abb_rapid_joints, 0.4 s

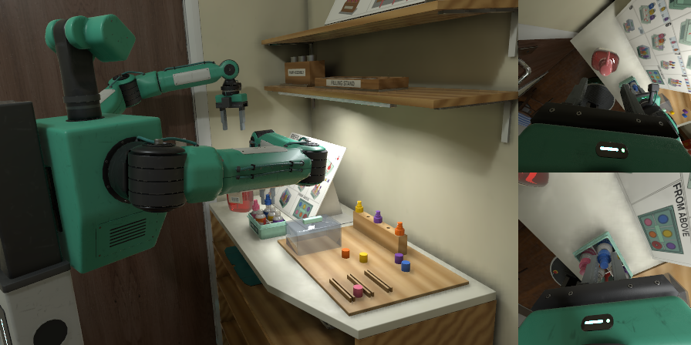R joints 82 7 -86 72 -98 91 -159, 649 45 893, 0 -1 -100, 69 -73 0, 24. L joints 114 34 -103 72 109 -96 -124, 699 253 1128, 1 -1 -100, 33 -94 1, 64. Torso joints 595. Base. Camera -316 -936 1347, 67 70 -25, 71 -70 -6
T_ROB_R: MoveAbsJ [82.3,7.0,-85.9,71.5,-98.5,91.0,-159.1], vmax, fine, tool0;
T_ROB_R: g_MoveTo 23.6;
T_ROB_L: MoveAbsJ [114.1,33.8,-103.4,71.6,108.6,-96.0,-124.0], vmax, fine, tool0;
T_ROB_L: g_MoveTo 63.9;
Set_torso [595.0];
Set_base [0.0,0.0,0.0];

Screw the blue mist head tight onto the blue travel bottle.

T_ROB_R: MoveAbsJ [81.6,7.1,-86.3,71.4,-98.9,90.1,-159.2], vmax, fine, tool0;
T_ROB_R: g_MoveTo 0.4;
T_ROB_L: MoveAbsJ [114.1,33.8,-103.4,71.6,108.6,-96.0,-124.1], vmax, fine, tool0;
Set_base [0.1,0.0,0.0];
